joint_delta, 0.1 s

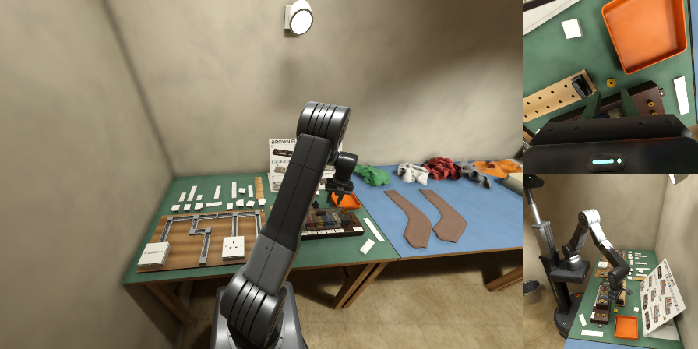R joints 36 50 72 0 58 -18, 488 -394 84, 0 1 -100, -31 -95 -1, 36. Torso joints 469. Base. Camera -81 -8 704, 79 -6 -61, -7 -100 0

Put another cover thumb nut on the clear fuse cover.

R500506503500489502500 B500500500
